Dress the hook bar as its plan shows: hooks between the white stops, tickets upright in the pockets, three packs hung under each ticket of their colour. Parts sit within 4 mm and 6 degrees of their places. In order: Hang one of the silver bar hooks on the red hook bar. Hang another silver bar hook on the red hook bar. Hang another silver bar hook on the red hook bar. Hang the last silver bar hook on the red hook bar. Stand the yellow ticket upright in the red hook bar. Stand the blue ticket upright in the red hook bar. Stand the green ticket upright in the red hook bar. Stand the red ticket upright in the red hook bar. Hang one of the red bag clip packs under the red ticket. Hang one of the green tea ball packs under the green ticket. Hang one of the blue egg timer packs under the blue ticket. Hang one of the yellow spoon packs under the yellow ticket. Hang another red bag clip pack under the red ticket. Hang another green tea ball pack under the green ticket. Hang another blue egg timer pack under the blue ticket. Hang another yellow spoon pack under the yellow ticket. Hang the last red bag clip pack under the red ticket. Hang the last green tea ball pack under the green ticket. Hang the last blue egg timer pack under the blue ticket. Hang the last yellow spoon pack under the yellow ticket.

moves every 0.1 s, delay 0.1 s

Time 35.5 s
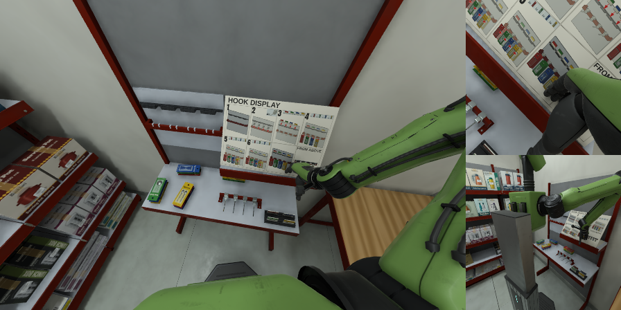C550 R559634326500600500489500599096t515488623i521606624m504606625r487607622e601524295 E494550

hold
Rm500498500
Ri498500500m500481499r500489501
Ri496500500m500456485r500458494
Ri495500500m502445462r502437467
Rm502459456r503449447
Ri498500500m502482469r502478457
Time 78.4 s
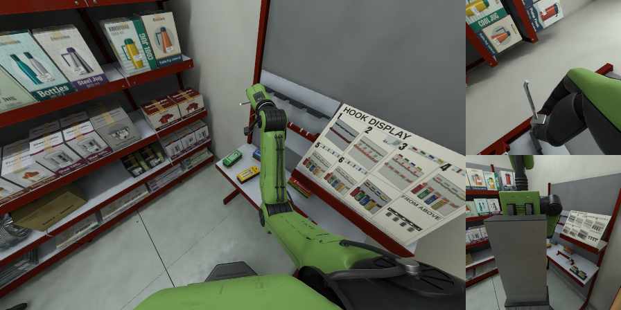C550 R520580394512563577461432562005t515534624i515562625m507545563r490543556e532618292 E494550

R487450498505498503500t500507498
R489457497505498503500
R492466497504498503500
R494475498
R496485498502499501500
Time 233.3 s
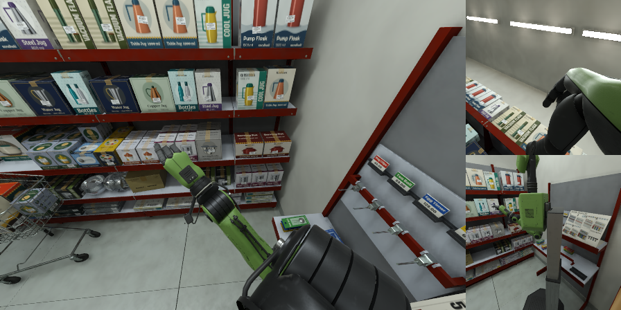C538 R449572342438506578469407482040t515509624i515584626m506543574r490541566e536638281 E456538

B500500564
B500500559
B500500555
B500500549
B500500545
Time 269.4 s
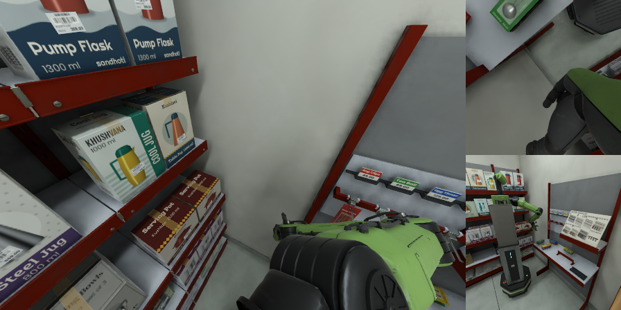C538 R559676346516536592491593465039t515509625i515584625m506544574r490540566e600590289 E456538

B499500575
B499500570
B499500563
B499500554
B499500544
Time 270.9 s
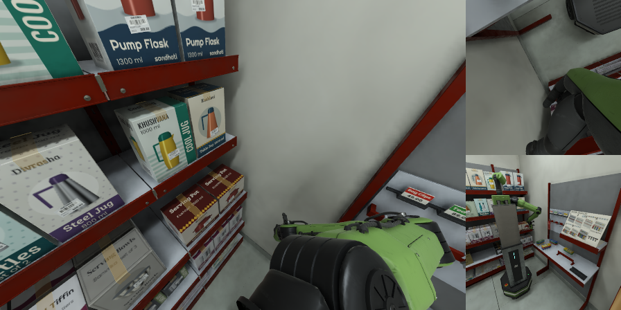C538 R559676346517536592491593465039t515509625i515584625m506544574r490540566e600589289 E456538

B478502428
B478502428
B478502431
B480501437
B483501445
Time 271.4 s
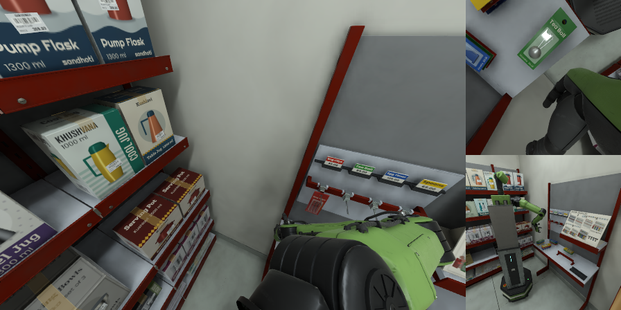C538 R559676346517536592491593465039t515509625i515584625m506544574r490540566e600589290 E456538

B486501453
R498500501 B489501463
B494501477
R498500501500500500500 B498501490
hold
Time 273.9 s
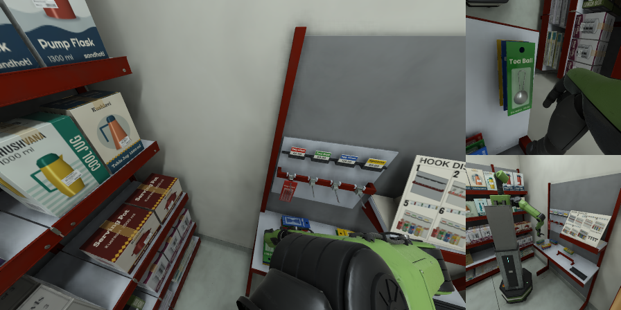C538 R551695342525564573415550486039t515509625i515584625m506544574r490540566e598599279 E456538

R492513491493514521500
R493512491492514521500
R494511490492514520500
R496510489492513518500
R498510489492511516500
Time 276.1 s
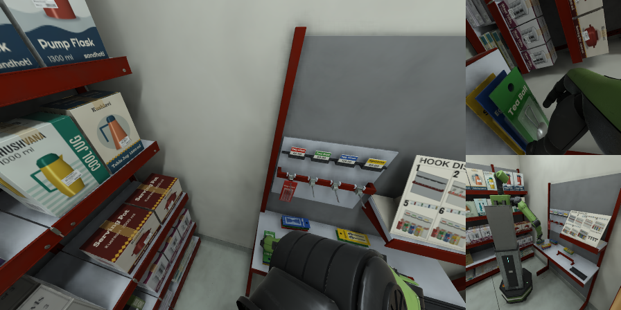C538 R548713338511583555402500519039t515509625i515584625m506544574r490540566e589614270 E456538

hold
Rt500503500i500496500
Rt500504500i500495500
Ri500495500
Rt500504500i500495500
Ri500495500
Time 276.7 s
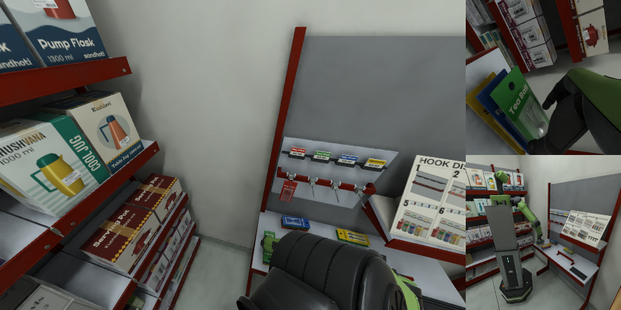C538 R548713338511583555402500519034t515513625i515579625m506544574r490540566e589614270 E456538

R500500500500500500500t500504500i500495500
Rt500504500i500495500
Rt500504500i500495500
Rt500501500i500499500
Rt501504499i501495499
Rt501509498i501491498m500500497r500500497
Rt501511498i501489498
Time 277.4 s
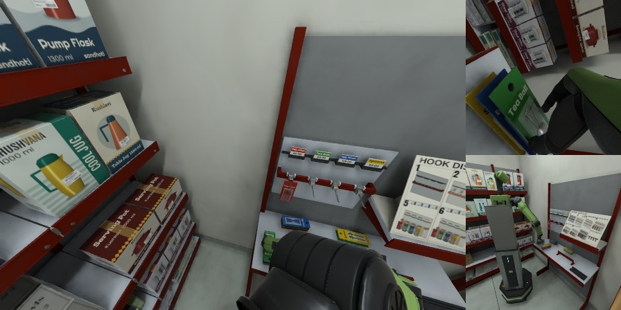C538 R548713338511583555402500519026t515517624i515573625m506544574r490540566e589614270 E456538

Rm500500497r500500497
Rm500500497r500500497
Rm500500497
Ri501489498m500500497r500500497
hold
Rm500500497r500501497
R500495500499500500500
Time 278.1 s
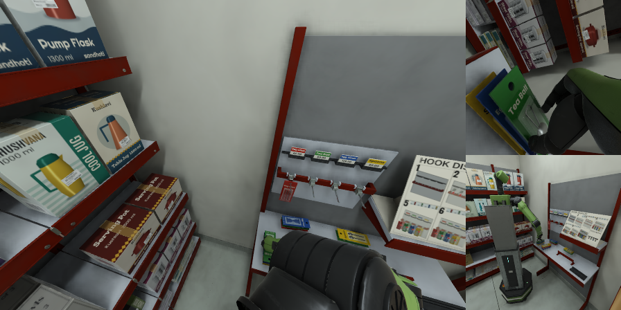C538 R548713338511583555402500519025t515518624i515573625m506544567r490540559e589614270 E456538

R500489500499499499500
R501483501498496497500t500510499m500500497r500501498
R503479501499495494500
R505478501500492489500
R507480501502489485500m500501499r500501499
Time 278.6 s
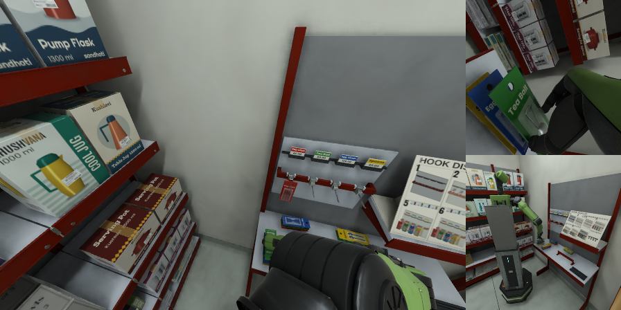C538 R549705338513583554401507514026t515518624i515572625m506544563r490542556e595605275 E456538

R509483501504487481500
R511486502505487479500
R513488502505486478500
R514490502505486478500
R513490502505486478500
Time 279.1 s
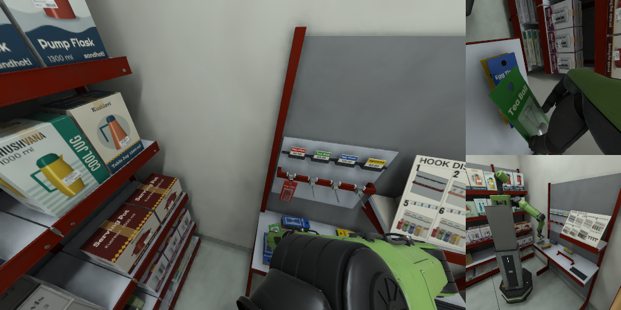C538 R556697340527570565410542492026t515518624i515573625m506545562r490543555e600596281 E456538

R513489502504486478500
R514489501504486478500
R514489502503485478500
R513488501502485478500
R512487501502486478500
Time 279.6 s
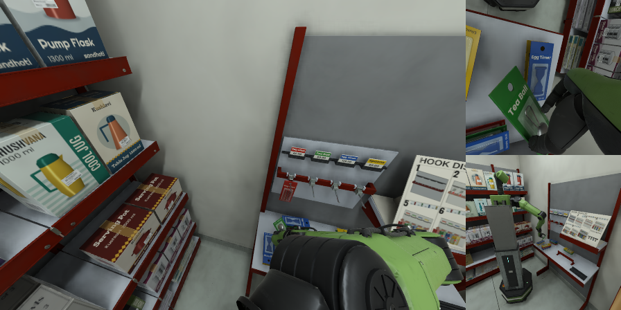C538 R563691341533553579438575476026t515518624i515573625m506545562r490543555e601592284 E456538

R512487501501486478500
R512486501500485478500
R512486501499485478500
R511486501499486478500
R510485501498486479500
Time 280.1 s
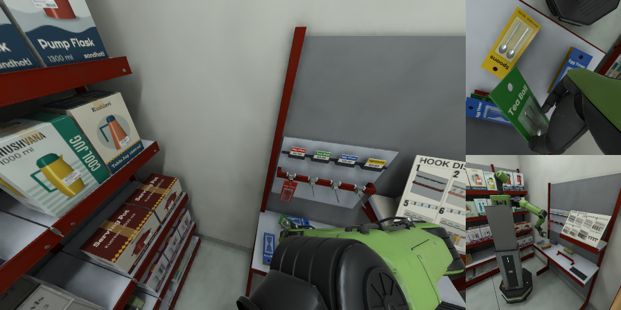C538 R570682342527539588486592464026t515518624i515573625m506545562r490543555e602589286 E456538

R510484501497486478500
R510484501497486478500
R509485500496487478500
R509484500495487478500
R508484500494487478500
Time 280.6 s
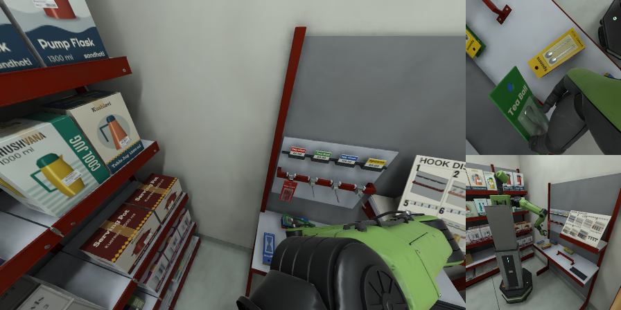C538 R575675342520536591528587460026t515518624i515573625m506545562r490543555e602586289 E456538

R508483500493487478500
R508483500493488478500
R508483500492488478500
R507483499491489478500
R507482499491489478500
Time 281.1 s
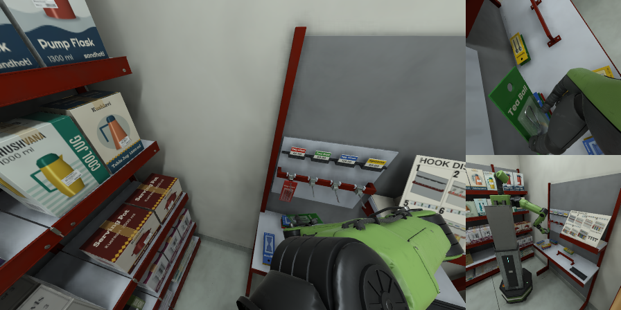C538 R579666342514542590568562461026t514518624i515573625m506545562r490543555e602585291 E456538

R507482500490490478500
R507482500489491478500
R506482500489491479500
R506482501490492480500
R505484502490493482500
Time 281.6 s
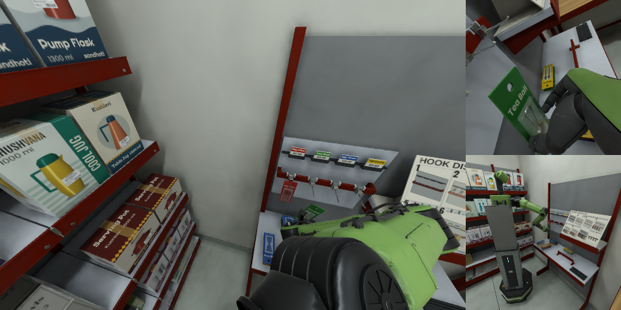C538 R582658341516553583592522468026t514518624i515573625m506545562r490543555e601583294 E456538

R504487502492495485500
R503490502495497490500
R501494501498498495500
hold
hold
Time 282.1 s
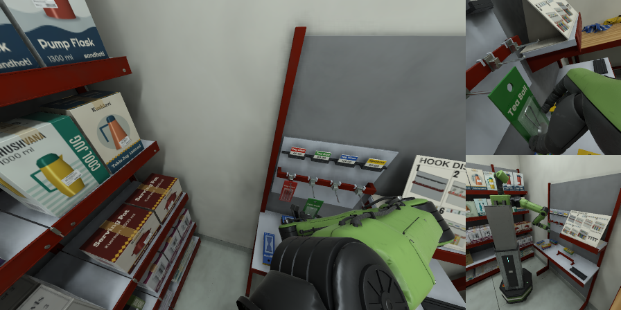C538 R584653342522558579596500474026t514518624i515573625m506545562r490543555e601582296 E456538

R500500500
R500500501
R501500504
R502500507501500500500
R503501510502500500500
R503501512502501500500
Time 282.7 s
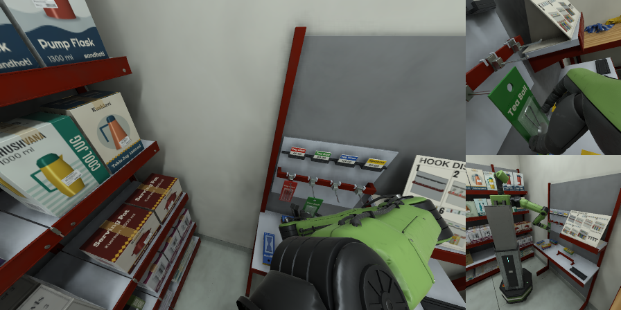C538 R585653345522556580596500473026t514518624i515573625m506545562r490543555e600582297 E456538

R503501511502500499500
R503501509
R502501508
R502501508
R502501509501500500500
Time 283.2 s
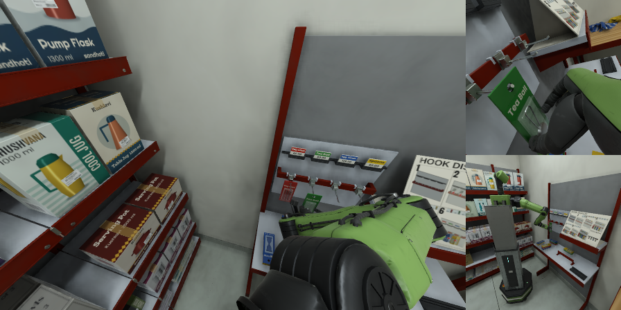C538 R586654350522555581596500474026t514518624i515573625m506545562r490543555e599582298 E456538

R503500510501500499500
R504500512501500499500
R504500513501500499500
R504500514502500499500
R504500514
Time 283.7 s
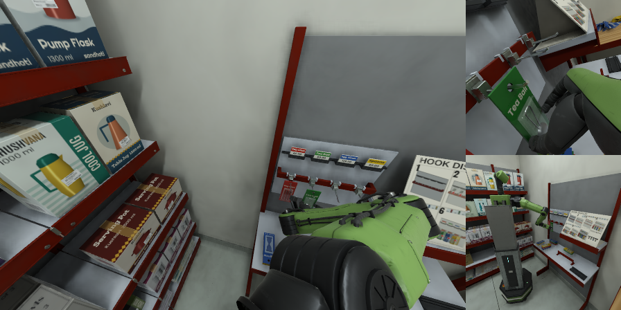C538 R589654358523552582596499473026t514518624i515573625m506545562r490543555e598583299 E456538

R503500512
R502500510
R502500508501500500500
R502499507
R501499504
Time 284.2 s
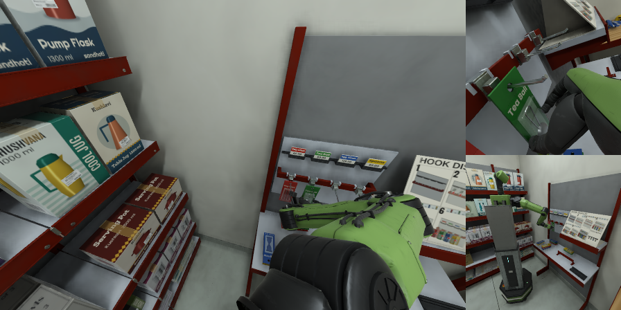C538 R590654362523551583596499473026t514518624i515573625m506545562r490543555e597584301 E456538

hold
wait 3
R500501500
R499502500499500500500
R499502499
R500501499t501508499i501492499
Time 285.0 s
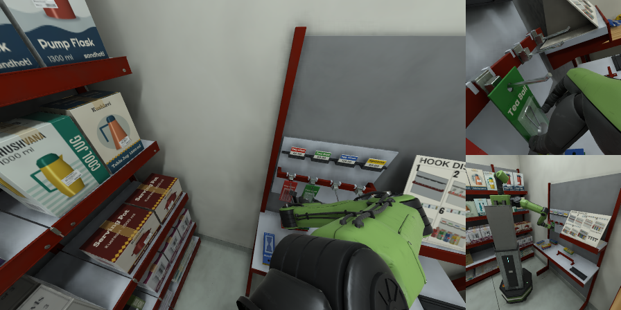C538 R590655363523552582596499473026t514518624i515573625m506545562r490543555e597585300 E456538

Rt500503500i500497500
R500501500t500499500i500501500
Rt500498500i500502500
Rt500497500i500504500
R500500500500500500500t500496500i500504500
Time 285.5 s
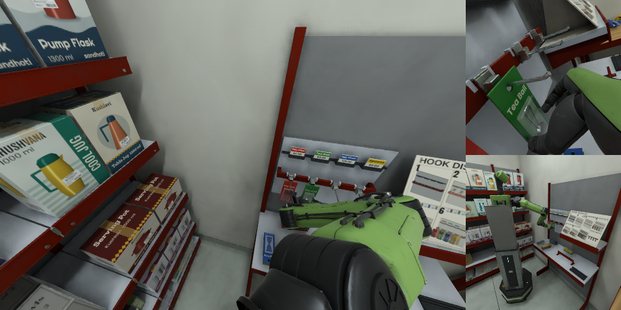C538 R590655362523552582596499473029t515516624i515574626m506545562r490543555e597585300 E456538

Rt500497500i500505500m500499505r500498505
Rt500499500m500499506r500497506
Rm500500506r500497507
Rt500501500m500500506r500500506
R499499499t500497500i500504500m500500505
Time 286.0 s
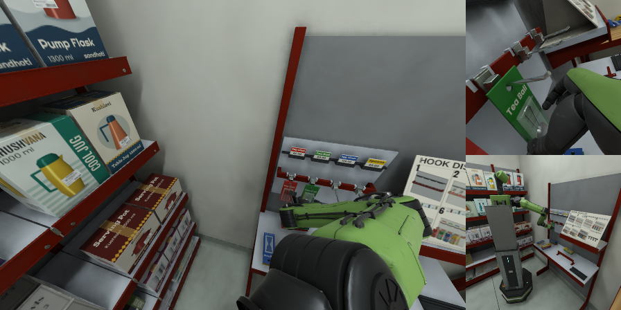C538 R590655362523552582596499473034t515513624i515580626m506544569r490539562e597585300 E456538

R498496494t500496500i500505500m500499504
R496492487502500499500i500504500m500500502r500500501
R494488478504500501500
R493486473506502503500
R494491475511506509500
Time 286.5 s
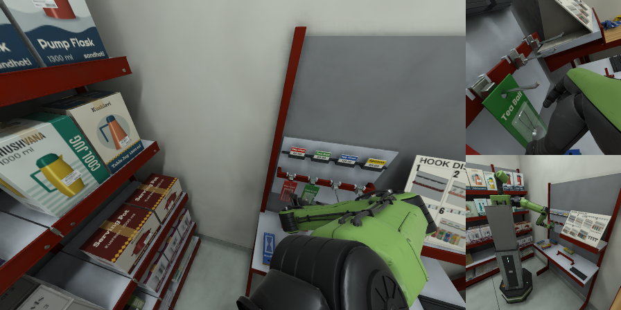C538 R588651355523549584596501473039t515510624i515584626m506544574r490540566e599580301 E456538

R497498482516509515500
R501505488519511520500
R503510493520513522500
R504513497520515522500
R504514498520515522500
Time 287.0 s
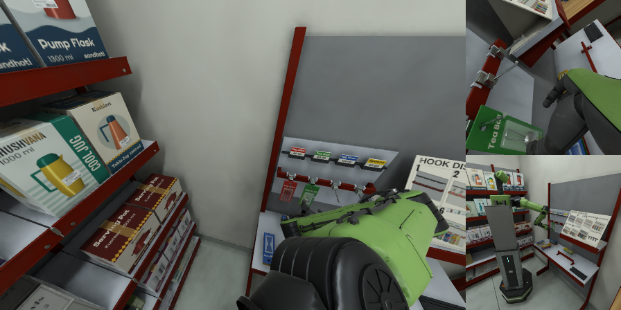C538 R588651348528529592583540462039t515510624i515584626m506544574r490540566e600581298 E456538

R504515499520515522500
R505516499519516522500
R505517500519517521500
R505517500519517521500
R505517500519518521500
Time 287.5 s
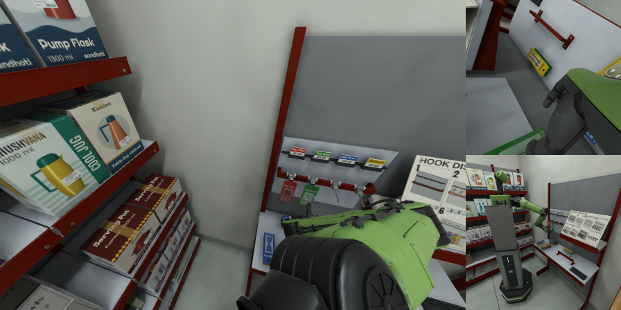C538 R592659348547511587547581465039t515510624i515584626m506544574r490540566e600586294 E456538

R505518501519518521500
R504519501519519521500
R503519501518519520500
R503519501518519520500
R502519502518519520500
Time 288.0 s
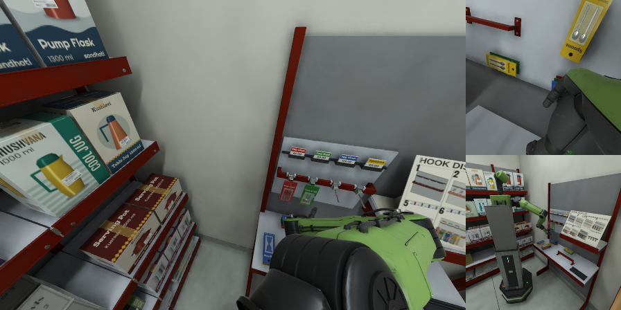C538 R595668348572505569504599488039t515510624i515584626m506544574r490540566e599591291 E456538

R501520502517520520500
R500521503517520520500
R499521503517520520500
R498520504517520520500
R498520505517521520500
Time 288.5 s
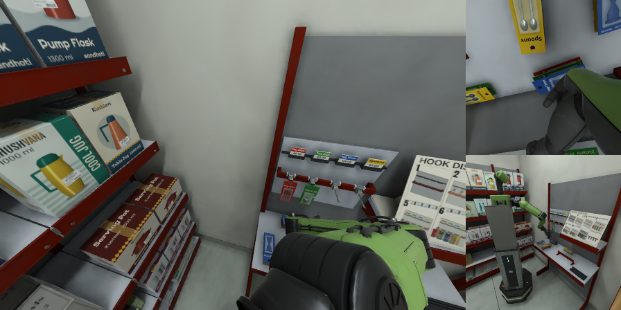C538 R596679349589518542470592526039t515510624i515584626m506544574r490540566e596597289 E456538

R497520506516521520500
R495520507516521520500
R494519508516521520500
R493518509516522520500
R492517510515521520500
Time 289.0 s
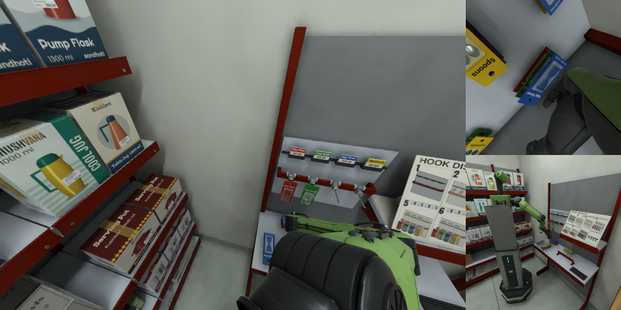C538 R594691352589543514459564564039t515510624i515584626m506544574r490540566e593603288 E456538

R491517512515521521500
R491516514515522521500
R490515515515522521500
R490514516514522521500
R490512518514522521500
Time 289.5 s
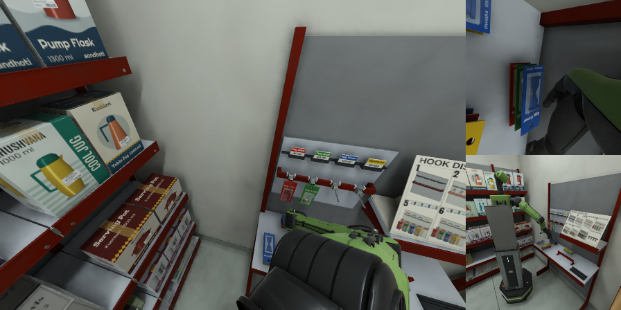C538 R588701358569572497473529592039t515510624i515584626m506544574r490540566e587609289 E456538

R490510520514522521500
R491509520513521520500
R492507519512519518500
R495505516509515515500
R498503512507511511500
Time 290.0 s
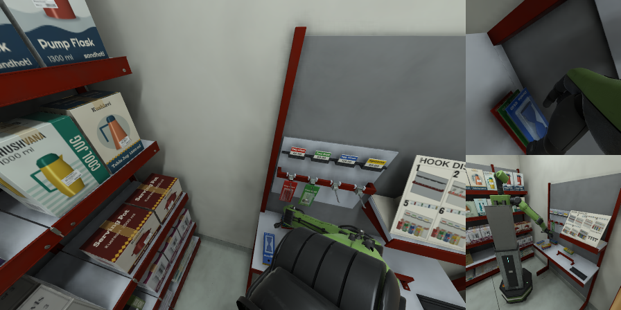C538 R582707368537593496505502600039t515510624i515584626m506544574r490540566e581614292 E456538

R499501506504507506500
hold
hold
hold
hold
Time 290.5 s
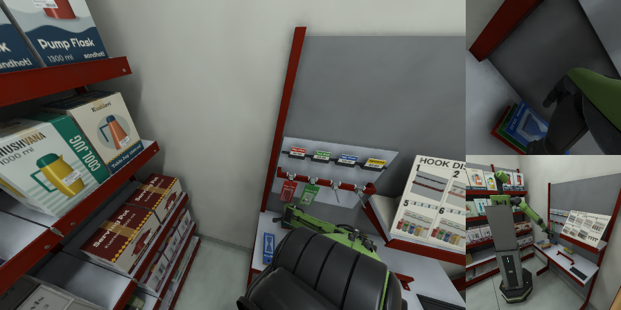C538 R581708370530595498514498599039t515510624i515584626m506544574r490540566e581614293 E456538

R504502499
R508505499499500499500
R511507498
R512507499499500499500
R511506499
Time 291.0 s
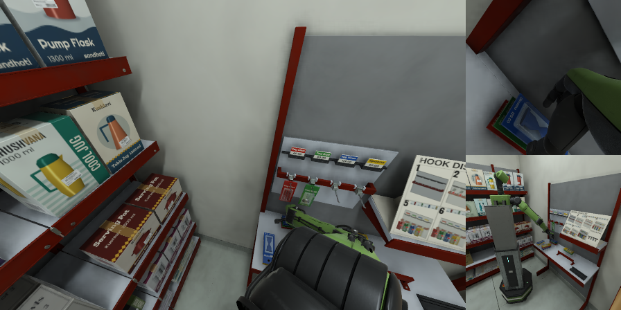C538 R586711370531595497514499599039t515510624i515584626m506544574r490540566e579615293 E456538

R508505499
R506504499
R505503500
R503501500
hold
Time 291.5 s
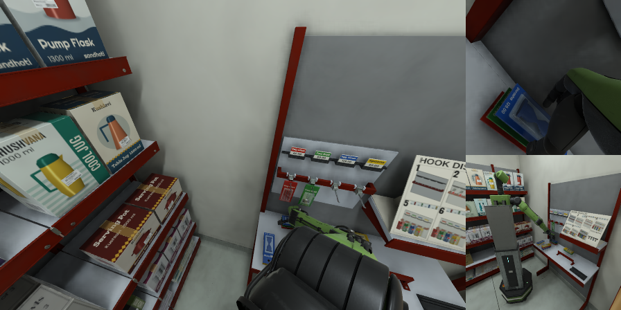C538 R589713369531595496514499599039t515510624i515584626m506544574r490540566e578616294 E456538

hold
Rt500505500i500497500
Rt500506500i500496500
Ri500496500
Rt500504500i500496500
Rt500503500i500495500
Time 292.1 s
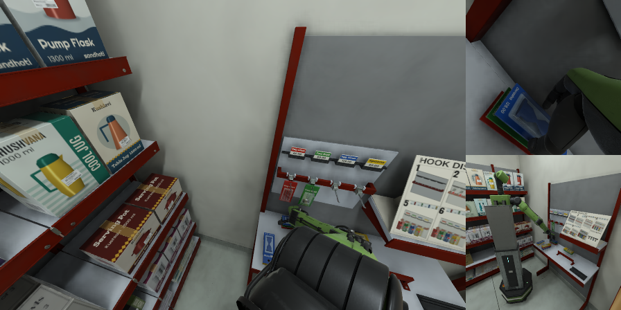C538 R589713369531595496514499599031t515515624i515580626m506544574r490540566e578616294 E456538

Rt500503500i500495500
Rt500504500i500494500
Rt500504500i500494500
Rt501500500i500498500
Rt501504499i501495499
Rt501509498i501491498m500500497r500500497
Rt500511498i501490498
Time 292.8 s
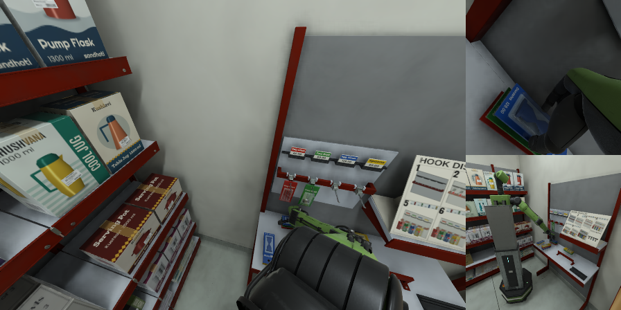C538 R589713369531595496514499599026t515518624i515574626m506544574r490540566e578616294 E456538

Ri501489498m500500497r500500497
Rm500500497r500500497
Rt501510499m500500497
Rm500500497r500500497
hold
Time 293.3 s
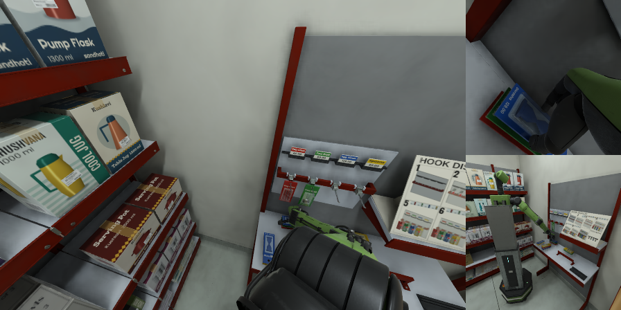C538 R589713369531595496514499599025t515519624i515574625m506544568r490540561e578616294 E456538

R500499500m500500497r500501497
R500495500
R499490500
R494488498501498500500m500501497r500501498
R488488495500497500500
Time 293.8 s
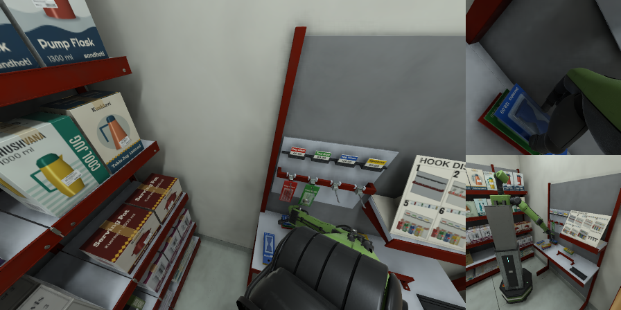C538 R588709369531595498513498599025t515519624i515574625m506544565r490542557e581613293 E456538

R480491493500495501500
R472494492499492502500
R466498491499490503500
R462499490499489504500
R458499491499488504500
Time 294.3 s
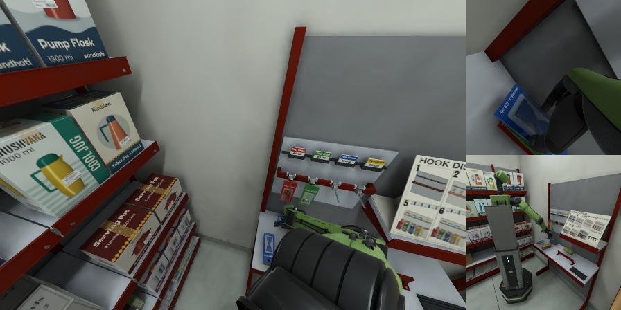C538 R575707366528596500500500600025t515519624i515574625m506545563r490542556e585612290 E456538

R456498492499487503500
R454496494500486503500
R453494495501485504500
R451491497502484504500
R450489498503483504500
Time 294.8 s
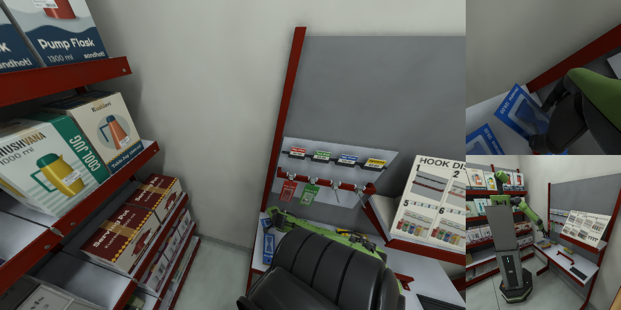C538 R551704363522597507474499597025t515519624i515574625m506545563r490542556e582616287 E456538

R450487499505483503500
R451486499506483503500
R451484500507484503500
R452483500507484503500
R453481500508484503500
